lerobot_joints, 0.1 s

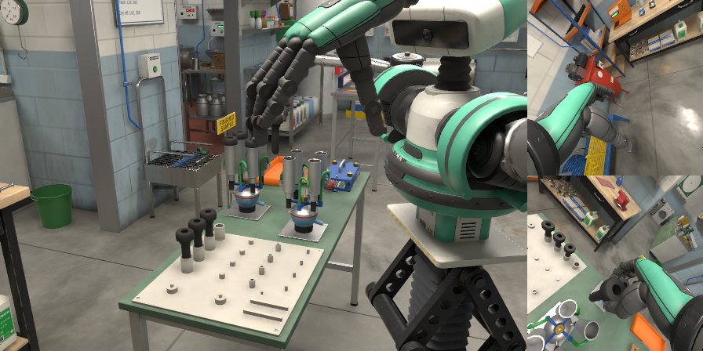R joints 74 120 -73 86 112 -59 -24, 263 -698 416, -1 0 -100, 98 -22 -1, 45, tips 15 17 124, 25 76 125, 7 78 125, -10 43 56, -22 42 51. L joints 16 113 19 90 111 -86 7, 382 458 669, 0 1 -100, -100 0 0, 96, tips 15 12 123, 21 -106 124, 4 -106 125, -13 -107 122, -28 -104 102. Torso joints 391. Base. Camera 486 902 780, -11 -94 -34, -99 11 -1
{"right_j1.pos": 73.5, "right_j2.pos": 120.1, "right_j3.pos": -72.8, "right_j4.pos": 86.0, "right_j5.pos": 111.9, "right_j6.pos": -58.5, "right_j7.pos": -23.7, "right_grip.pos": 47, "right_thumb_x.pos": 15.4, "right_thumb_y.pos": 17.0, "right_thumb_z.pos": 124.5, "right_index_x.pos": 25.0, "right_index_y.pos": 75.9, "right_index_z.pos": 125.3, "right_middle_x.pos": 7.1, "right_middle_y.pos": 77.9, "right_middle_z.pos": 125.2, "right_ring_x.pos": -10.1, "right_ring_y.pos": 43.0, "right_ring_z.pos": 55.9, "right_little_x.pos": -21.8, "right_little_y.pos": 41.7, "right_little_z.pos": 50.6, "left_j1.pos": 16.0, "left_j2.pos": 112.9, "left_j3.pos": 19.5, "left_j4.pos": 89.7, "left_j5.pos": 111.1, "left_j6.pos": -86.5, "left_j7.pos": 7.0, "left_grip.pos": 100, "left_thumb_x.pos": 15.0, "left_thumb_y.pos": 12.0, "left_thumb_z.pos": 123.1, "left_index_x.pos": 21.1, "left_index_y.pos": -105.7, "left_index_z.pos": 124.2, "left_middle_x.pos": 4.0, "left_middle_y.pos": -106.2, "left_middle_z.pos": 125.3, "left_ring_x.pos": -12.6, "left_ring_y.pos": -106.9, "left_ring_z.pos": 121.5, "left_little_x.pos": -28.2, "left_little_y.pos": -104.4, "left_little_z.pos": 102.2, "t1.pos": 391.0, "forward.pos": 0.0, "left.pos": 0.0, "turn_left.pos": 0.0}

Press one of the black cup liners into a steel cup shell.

{"right_j1.pos": 75.9, "right_j2.pos": 124.7, "right_j3.pos": -73.3, "right_j4.pos": 83.5, "right_j5.pos": 115.3, "right_j6.pos": -63.5, "right_j7.pos": -30.9, "right_grip.pos": 31, "right_thumb_x.pos": 21.2, "right_thumb_y.pos": 69.8, "right_thumb_z.pos": 100.2, "right_index_x.pos": 21.0, "right_index_y.pos": 47.4, "right_index_z.pos": 116.3, "right_middle_x.pos": 4.9, "right_middle_y.pos": 48.1, "right_middle_z.pos": 114.0, "right_ring_x.pos": -10.2, "right_ring_y.pos": 43.3, "right_ring_z.pos": 55.8, "right_little_x.pos": -21.4, "right_little_y.pos": 41.7, "right_little_z.pos": 50.5, "left_j1.pos": 15.9, "left_j2.pos": 113.0, "left_j3.pos": 19.5, "left_j4.pos": 89.7, "left_j5.pos": 111.1, "left_j6.pos": -86.4, "left_j7.pos": 7.0, "left_grip.pos": 100, "left_thumb_x.pos": 15.0, "left_thumb_y.pos": 12.0, "left_thumb_z.pos": 123.1, "left_index_x.pos": 21.1, "left_index_y.pos": -105.7, "left_index_z.pos": 124.2, "left_middle_x.pos": 4.0, "left_middle_y.pos": -106.2, "left_middle_z.pos": 125.3, "left_ring_x.pos": -12.6, "left_ring_y.pos": -106.9, "left_ring_z.pos": 121.5, "left_little_x.pos": -28.2, "left_little_y.pos": -104.4, "left_little_z.pos": 102.2, "t1.pos": 391.0, "forward.pos": 0.0, "left.pos": 0.0, "turn_left.pos": 0.0}
